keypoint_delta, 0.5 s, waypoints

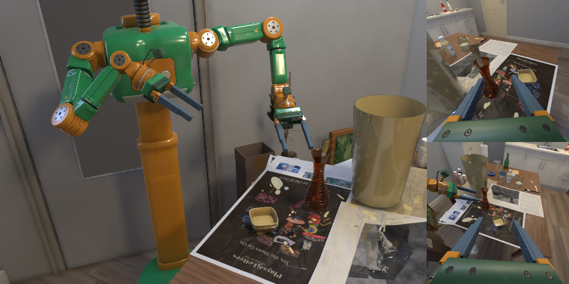R -76 346 908, 80 55 -25, -29 -2 -96, 68. L 218 498 964, 9 46 -88, -100 1 -10, 65. Camera 673, -3 44 90, 100 6 0

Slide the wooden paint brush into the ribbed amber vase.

R500501500 L408513431512544534472546528
